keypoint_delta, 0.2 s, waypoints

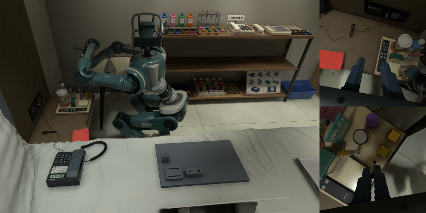R -552 1028 1623, -17 98 13, 61 0 79, 7. L -505 734 1402, -56 83 -9, -14 1 99, 30. Base. Camera 1547, 2 59 81, 100 -4 0

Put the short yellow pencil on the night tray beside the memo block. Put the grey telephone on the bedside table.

R500501501497500496503500503 L499500500
